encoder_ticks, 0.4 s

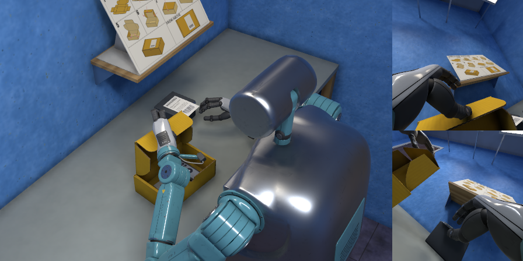R joints 11 21 24 74 123 -60 -101, 528 -374 929, 78 46 -42, 36 21 91, 23, tips 15 28 125, 21 66 126, 4 66 126. L joints 35 15 -53 118 -18 -33 70, 482 -92 1103, 51 -74 -43, -58 7 -81, 56, tips 15 -10 124, 21 -80 125, 4 -81 125. Torso joints 332. Base. Camera -299 869 2138, 43 -62 -65, -82 -57 -1
2168,2290,2325,2886,3450,1364,904,23,15,28,125,21,66,126,4,66,126,2445,2221,1449,3389,1841,1672,2839,56,15,-10,124,21,-80,125,4,-81,125,332,0,0,2048

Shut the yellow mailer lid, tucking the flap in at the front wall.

2168,2289,2325,2886,3450,1364,903,24,16,28,124,21,67,126,4,66,125,2648,2209,1444,3311,2294,1360,2872,66,11,-1,123,21,-80,125,4,-81,125,333,0,0,2048
